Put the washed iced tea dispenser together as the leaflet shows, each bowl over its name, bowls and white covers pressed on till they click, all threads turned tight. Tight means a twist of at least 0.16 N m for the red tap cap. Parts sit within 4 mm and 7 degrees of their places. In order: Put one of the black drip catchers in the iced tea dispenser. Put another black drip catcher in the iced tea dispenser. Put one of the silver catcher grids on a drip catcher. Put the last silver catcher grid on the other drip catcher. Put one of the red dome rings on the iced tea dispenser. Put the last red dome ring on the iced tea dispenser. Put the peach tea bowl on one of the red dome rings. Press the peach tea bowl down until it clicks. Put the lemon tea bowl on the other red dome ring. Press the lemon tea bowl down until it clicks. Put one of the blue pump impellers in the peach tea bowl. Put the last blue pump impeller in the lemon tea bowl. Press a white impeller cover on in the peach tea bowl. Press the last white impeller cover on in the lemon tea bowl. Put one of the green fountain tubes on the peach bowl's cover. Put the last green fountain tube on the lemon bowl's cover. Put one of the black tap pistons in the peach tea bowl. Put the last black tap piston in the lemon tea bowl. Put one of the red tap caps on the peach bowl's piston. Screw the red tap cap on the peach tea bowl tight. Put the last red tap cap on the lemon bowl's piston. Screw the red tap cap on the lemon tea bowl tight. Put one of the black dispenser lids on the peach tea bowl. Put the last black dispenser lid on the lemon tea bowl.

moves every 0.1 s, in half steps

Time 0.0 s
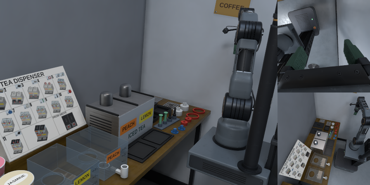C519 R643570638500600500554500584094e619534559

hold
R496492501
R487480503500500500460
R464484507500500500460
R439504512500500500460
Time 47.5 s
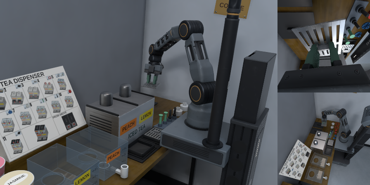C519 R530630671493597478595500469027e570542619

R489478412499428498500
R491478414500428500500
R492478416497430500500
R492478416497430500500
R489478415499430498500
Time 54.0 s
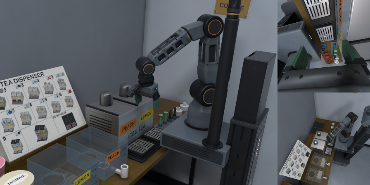C519 R520625572512598517418500557085e583532583

R552474608497510503500
R552490615497512503500
R554498617497514503500
R554504614497514503500
R556506610497514503500
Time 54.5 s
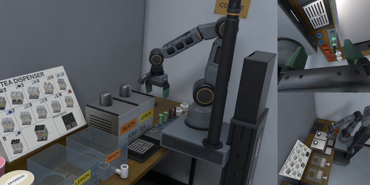C519 R534622601510599511425500566094e602533582

R557504606498514501500
R559504602500512503500
R565504597498512504500
R570504593498514504500
R574504592497514503500
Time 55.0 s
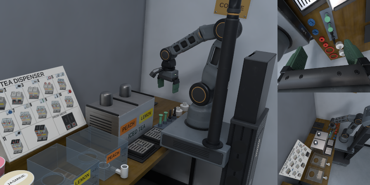C519 R552623629507600506434500575094e601534573

R579504591497514503500
R586504587500514503500
R592504585500514503500
R596506587498512504500
R598508585497512503500
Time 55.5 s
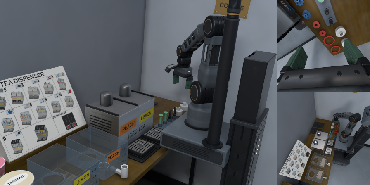C519 R575624651503600502444500583094e590532577

R596518584498512501500
R594532581498512501500
R582556572498510501500
R569582560500510503500
R549606543500508503500
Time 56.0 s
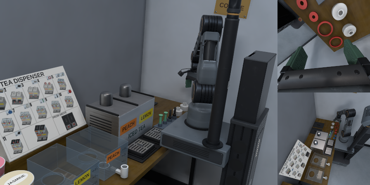C519 R596638669500600500452500588094e590534602

R531620524500506500500
R515622511
R505616503
R503598500
R500572500
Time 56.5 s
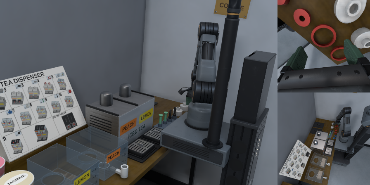C519 R598666672500600499453501589094e593544626

R499542498
R500518500
hold
hold
hold
